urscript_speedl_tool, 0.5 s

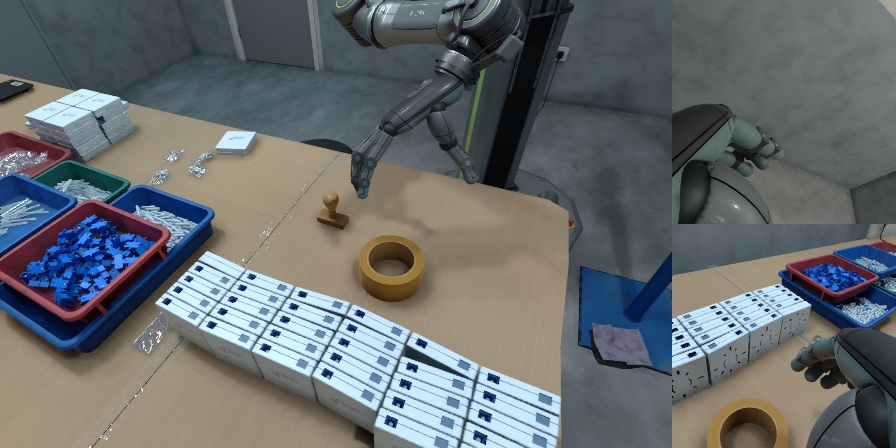R 95 358 442, 5 91 -40, -100 3 -6, 114, tips 18 -29 138, 25 137 141, 5 138 141, -15 138 137, -33 135 114. L 1307 238 686, -41 36 -84, -90 -31 31, 114, tips 18 13 147, 25 -124 148, 5 -124 149, -15 -125 145, -33 -123 122. Camera 519, -5 69 72, 100 7 0

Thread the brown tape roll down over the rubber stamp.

speedl(in_tool([0.028, 0.062, 0.130, -0.12, -0.09, 0.02]), a=5) # right
rq_move(0) # right
set_thumb([0.000, 0.004, 0.001]) # right
set_index([0.000, -0.002, -0.001]) # right
set_middle([0.000, 0.000, -0.001]) # right
set_ring([0.000, 0.000, 0.000]) # right
set_little([0.000, 0.000, 0.000]) # right
speedl(in_tool([0.000, 0.000, 0.001, 0.00, 0.00, 0.00]), a=5) # left
rq_move(0) # left
set_thumb([0.000, 0.000, 0.000]) # left
set_index([0.000, 0.000, 0.000]) # left
set_middle([0.000, 0.000, 0.000]) # left
set_ring([0.000, 0.000, 0.000]) # left
set_little([0.000, 0.000, 0.000]) # left
